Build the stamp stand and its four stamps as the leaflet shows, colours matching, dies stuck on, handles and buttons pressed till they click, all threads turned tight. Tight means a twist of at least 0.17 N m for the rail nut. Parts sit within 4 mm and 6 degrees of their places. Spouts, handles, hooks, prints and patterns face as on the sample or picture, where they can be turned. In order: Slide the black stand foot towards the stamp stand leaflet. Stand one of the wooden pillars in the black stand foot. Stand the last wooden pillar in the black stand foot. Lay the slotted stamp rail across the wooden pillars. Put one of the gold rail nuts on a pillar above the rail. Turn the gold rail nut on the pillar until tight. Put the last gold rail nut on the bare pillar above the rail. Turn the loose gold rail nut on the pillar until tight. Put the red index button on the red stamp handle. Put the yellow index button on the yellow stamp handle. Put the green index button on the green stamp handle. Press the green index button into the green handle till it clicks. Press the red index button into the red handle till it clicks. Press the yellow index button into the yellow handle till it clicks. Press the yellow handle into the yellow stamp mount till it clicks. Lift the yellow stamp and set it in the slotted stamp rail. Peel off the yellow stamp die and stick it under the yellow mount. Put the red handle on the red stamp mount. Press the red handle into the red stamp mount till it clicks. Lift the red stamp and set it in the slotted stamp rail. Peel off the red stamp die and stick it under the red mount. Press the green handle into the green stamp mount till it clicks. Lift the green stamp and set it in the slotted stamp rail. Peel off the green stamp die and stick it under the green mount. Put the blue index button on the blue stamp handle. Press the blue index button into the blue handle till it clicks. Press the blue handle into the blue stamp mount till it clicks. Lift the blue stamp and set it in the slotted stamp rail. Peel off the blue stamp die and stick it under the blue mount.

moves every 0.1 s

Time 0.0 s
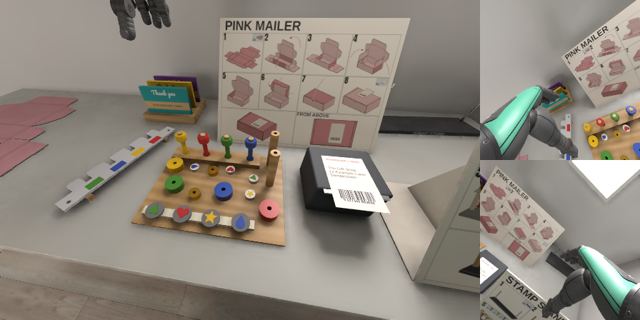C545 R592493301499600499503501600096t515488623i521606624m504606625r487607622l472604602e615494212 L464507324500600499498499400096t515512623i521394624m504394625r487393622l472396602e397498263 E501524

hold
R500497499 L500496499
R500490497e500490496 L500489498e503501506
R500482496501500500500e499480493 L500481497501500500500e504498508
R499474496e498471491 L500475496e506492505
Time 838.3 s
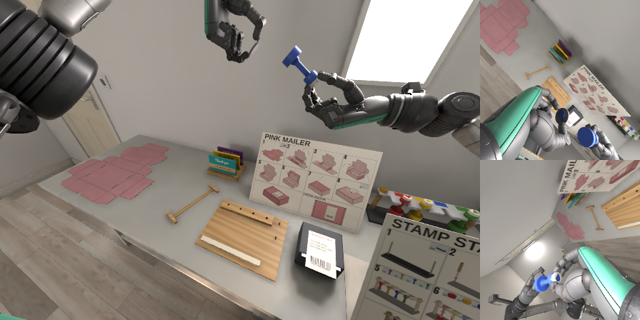C536 R537519343422443524454579540015t516530624i524560625m507560625r490543556l478542551e616558247 L505502354574563476550424458017t517476607i517432608m507455563r490458556l478459551e442502298 E509531

L507474496497496495500
Rt500518494i500495499 L504483498499497497500
L501493500499499499500
hold
L500500500
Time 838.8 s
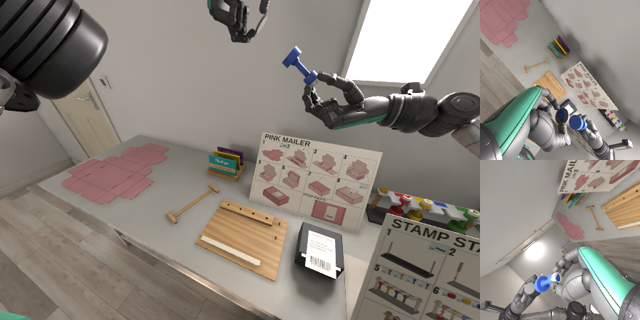C536 R537519343422443524454579540014t516530624i525559625m507560625r490543556l478542551e616558247 L508494353578558476548421463017t517476607i517432608m507455563r490458556l478459551e450496294 E509531

hold
hold
hold
hold
hold
L503503499
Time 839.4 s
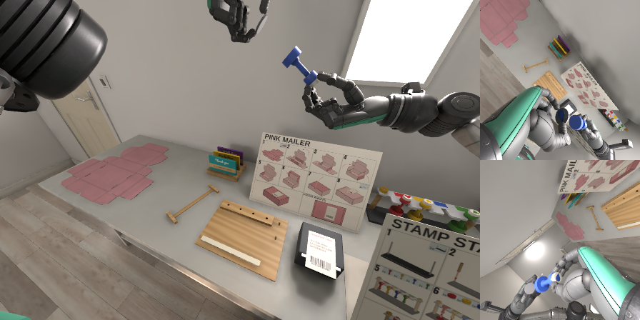C536 R537519343422443524454579540014t516530624i525559625m507560625r490543556l478542551e616558247 L508494353578558477548421463017t517476607i517432608m507455563r490458556l478459551e449496294 E509531

L508506497501499501500
L514511494501499503500
L518515492501500503500
L520517491501500503500
L518515493501500502500
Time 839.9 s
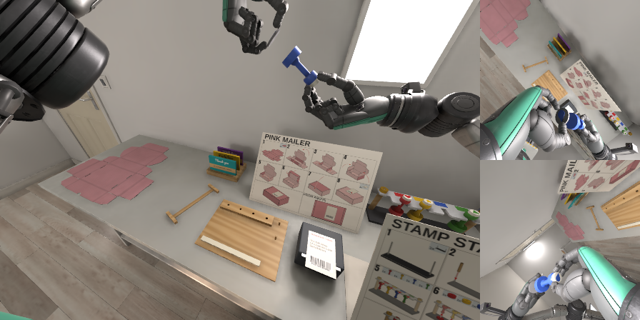C536 R537519343422443524454579540014t516530624i525559625m507560625r490543556l478542551e616558247 L515501350576562478552423462017t517476607i517432608m507455563r490458556l478459551e447500296 E509531

L513511495
L508507497
L504503498
hold
hold
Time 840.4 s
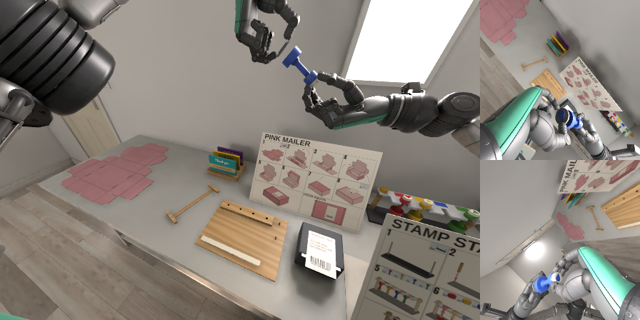C536 R537519343422443524454579540014t516530624i525559625m507560625r490543556l478542551e616558247 L519504348575562478552424462017t517476607i517432608m507455563r490458556l478459551e447501297 E509531

hold
Rt502518494i499496498
hold
hold
hold
hold
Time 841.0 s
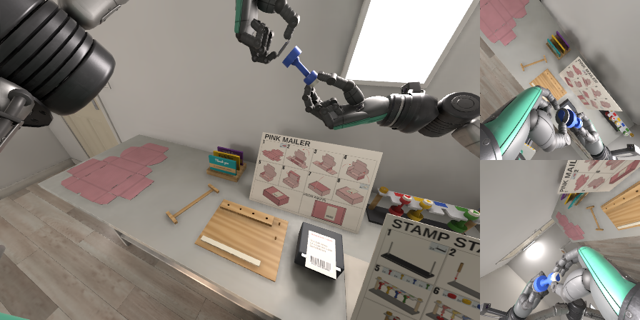C536 R537519343422443524454579540014t517530624i525559625m507560625r490543556l478542551e616558247 L519504348575562478552424462017t517476607i517432608m507455563r490458556l478459551e447501297 E509531

L503502499500501501500
L506505498500502501500
L508506498
L507505498500501500500
L505504498
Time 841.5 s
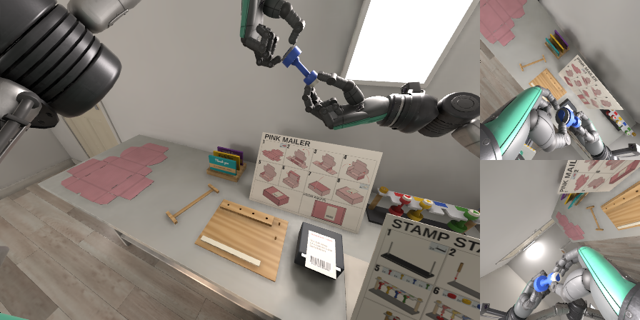C536 R537519343422443524454579540014t517530624i525559625m507560625r490543556l478542551e616558247 L522506347574563477552424461017t517476607i517432608m507455563r490458556l478459551e448502298 E509531

L504504498
hold
hold
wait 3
L503502499
L504503498
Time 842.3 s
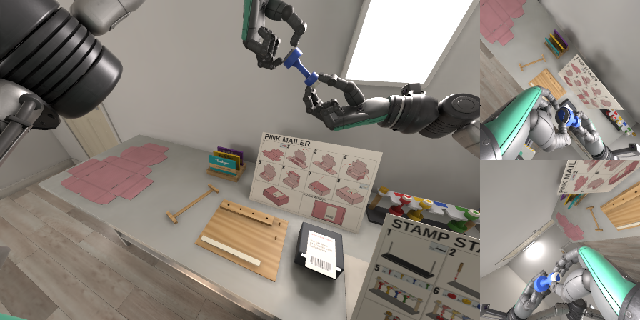C536 R537520343422443524454579540014t517530624i525559625m507560625r490543556l478542551e616558246 L522507347574563477552424460017t517476607i517432608m507455563r490458556l478459551e448502298 E509531

L505504498
L505504498
hold
hold
Rt500518494i499497499
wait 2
L505503498
L506504498
L507505497t498497499i501507498r500499500l500499500
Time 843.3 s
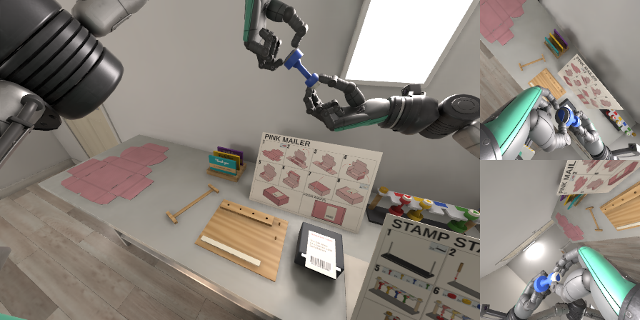C536 R538520343422443524455579540014t517530624i525560625m507560625r490543556l478542551e616558246 L523508347574563477552424461017t517475606i517432607m507455563r490458556l478459551e448503298 E509531

L507505497e500499499
hold
hold
hold
Rt499517495i498495499m498484492
hold
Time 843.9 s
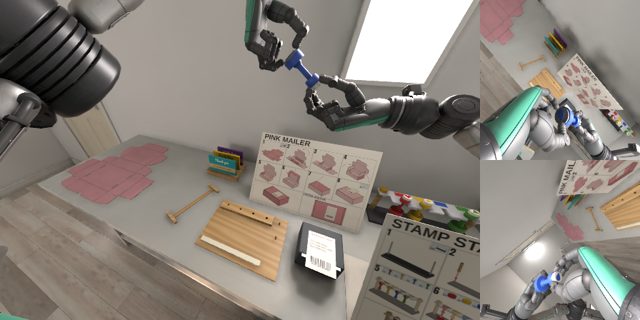C536 R538520343422443525454579540014t516531623i525560625m507560625r490543556l478542551e616558246 L523508347574563477552424461017t516475606i517432606m507455563r490457556l478458551e448502298 E509531

hold
hold
L503502498
L501500499t500498499i501505500
L499499499t500499500i500502500
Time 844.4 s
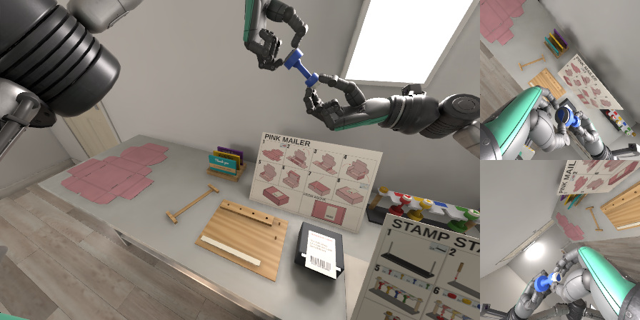C536 R538520343422443524454579540014t515531624i524559625m506560625r490543556l478542551e616558246 L523508347574563477552424461017t516475606i517432607m507455563r490457556l478458551e448502298 E509531

L498498500t500501500i500499500
L498497500t500502500
L498497500i500498500
Lt500502500
Lt500501500
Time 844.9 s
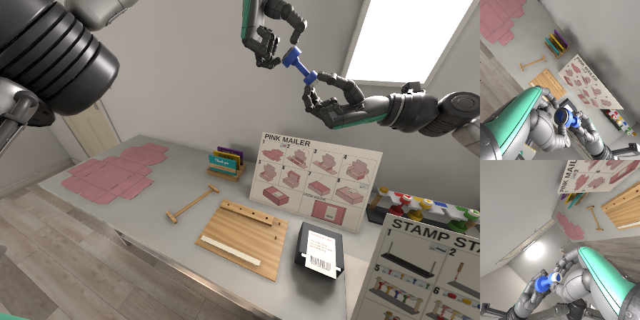C536 R537519343422443524454579540014t515531624i524560625m506560625r490543556l478542551e616558247 L522507347574563477552424460020t516478606i517430607m507455563r490457556l478458551e448501297 E509531

Li500499500m500501505r500501502l501502503
Lt501500500m500502507r500502506l500501503
Lm500501507r500500505l501502505
Lm500500506r500501503l500501503
Li499499501r500500502l500500503
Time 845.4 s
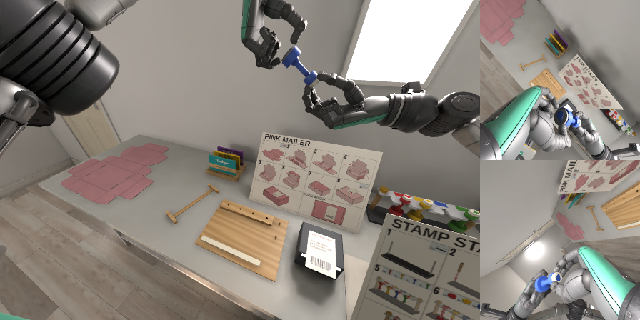C536 R537519343422443524454579540014t515531624i524560625m506560625r490543556l478542551e616558247 L522507347574563477552424461020t516478606i517429607m507457572r490459562l478460556e448501297 E509531

Lm500499503r500500502l500500502
Lr500500502
Lr500500502l500500501
L499499500t500501500i500499500r500500502
L495495502r500500502l501500501
L489490503r500501501
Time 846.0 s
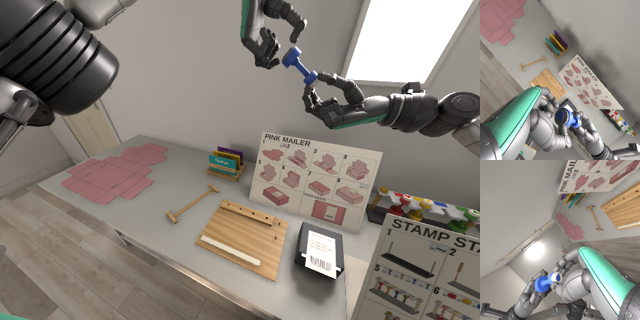C536 R537519343422443524454579540014t515531624i524560625m506560625r490543556l478542551e616558247 L521506348574563477552424461022t516479606i517427608m507456574r490459565l478460559e448501297 E509531

L482484505
L477481506l500501501
L481483505
L487489504
L494495502
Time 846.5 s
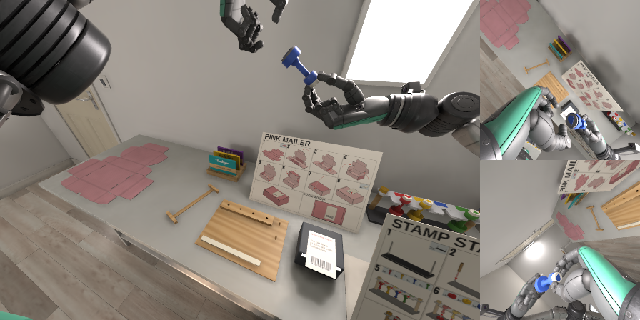C536 R537519343422443524454579540014t515531624i524560625m506560625r490543556l478542551e616558247 L512498350574563477552424461022t517479606i517427608m507456574r490460566l479461560e449497295 E509531

hold
hold
hold
hold
R502502499501500498500 L496503501501501501500t499504501i499496500
R506505498501499496500 L491507502503503502500
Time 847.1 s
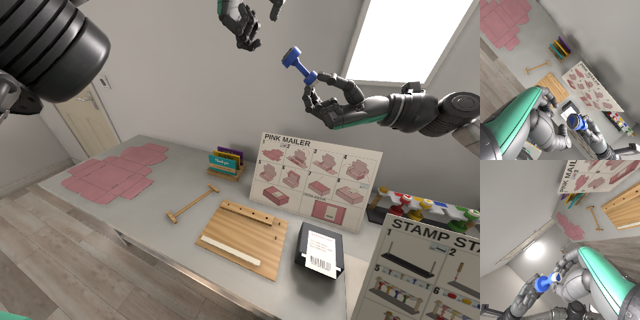C536 R537519343421443524455579541014t515531624i524560625m506560625r490543556l478542551e616557247 L511498351573564477552425460024t516480606i516426608m507456574r490460566l479461560e449497295 E509531

R512510496502498491500 L481513505505506504500t500503500e475504504
R517514495502497488500 L472519508507509506500e468505504
R520516494503497485500 L466525510508511508500e465508504
R522518493503496483500 L464528510509512509500
R523520493503496482500 L465530509509513509500
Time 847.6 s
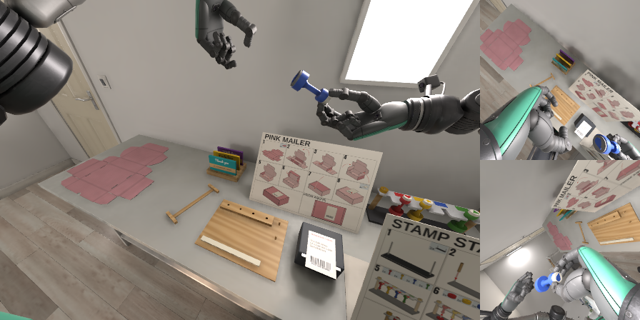C536 R546528340409461517471586542014t515531624i524560625m506560625r490543556l478542551e618554243 L497510355562574474552437443028t516483606i516423608m507456574r490460566l479461560e432502297 E509531

R523520493503496483500 L466531508509513509500
R522519493503496483500 L469532507509512509500
R523520493503496482500 L472533506509512509500
R522520493504496482500 L476536505509512509500e471514495
R522519493504496483500 L479538503509513509500
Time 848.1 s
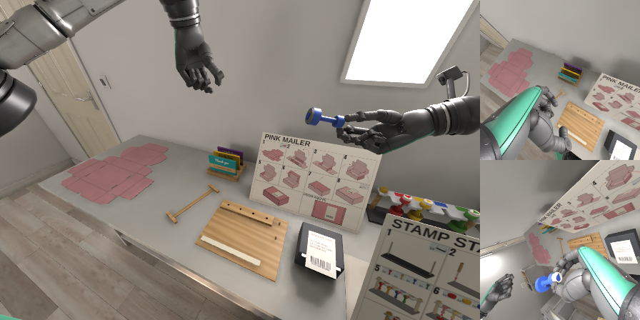C536 R558540336401491509496589546014t515531624i524560625m506560625r490543556l478542551e620551239 L481528358543587475545456422028t516483606i516423608m507456574r490460566l479461560e415510296 E509531

R522519492503496483500 L482540501509513510500
R522519492503496483500 L485541501509512509500
R522519493503496483500 L487542500509512509500
R521519493503496482500 L488542499509512509500
R521519492503496482500 L490537499508511508500
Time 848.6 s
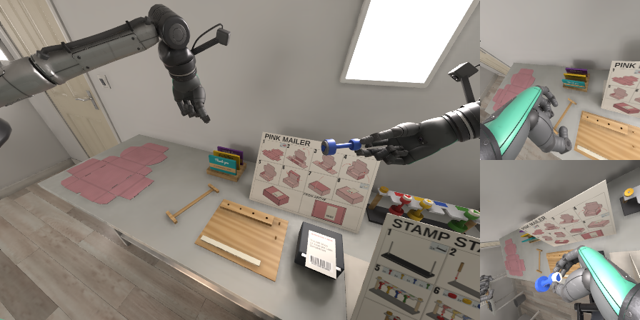C536 R569551331402521502519583552014t515531624i524560625m506560625r490543556l478542551e622548236 L472550358522596483531476408028t516483606i516423608m507456574r490460566l479461560e403519293 E509531

R521520492503496483500 L492530499507509506500
R521520492503496483500 L494521499505506504500
R520519493503496483500 L496512499503503502500
R517516494503497485500 L498506499501501501500
R514514495502497488500
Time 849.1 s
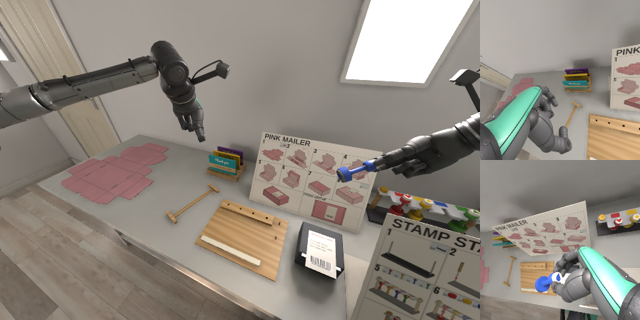C536 R580562327413549497539571558014t515531624i524560625m506560625r490543556l478542551e623546232 L469560358514598488522485404028t516483606i516423608m507456574r490460566l479461560e398524291 E509531

R510510496502498492500 L500500500
R506505497501499495500
hold
R501500500500500499500
hold
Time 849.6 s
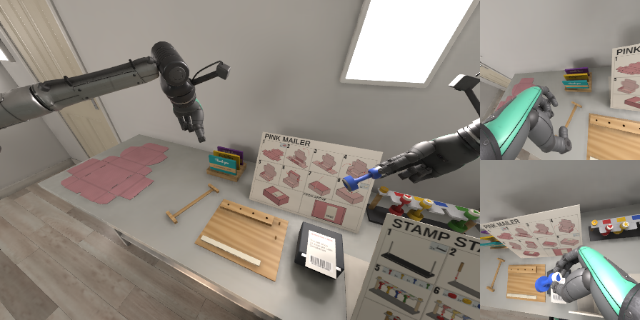C536 R584565326418557497544567560014t515531624i524560625m506560625r490543556l478542551e623545231 L469560358514598488523485404028t516483606i516423608m507456574r490460566l479461560e398524291 E509531

hold
Rt501516495i499494498m499484491
hold
hold
hold
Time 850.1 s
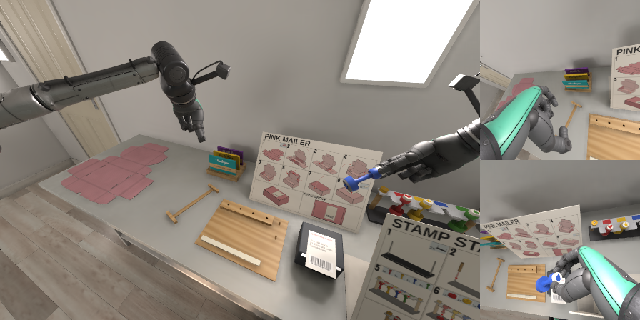C536 R584565326418557497544567560014t515530624i524559625m505560625r490543556l478542551e623545231 L469560358514598488523485404028t516483606i516423608m507456574r490460566l479461560e398524291 E509531

hold
R503501499501500498500
R507503499501499495500
R513505498502498491500
R519507498502497487500
R524510498503496484500
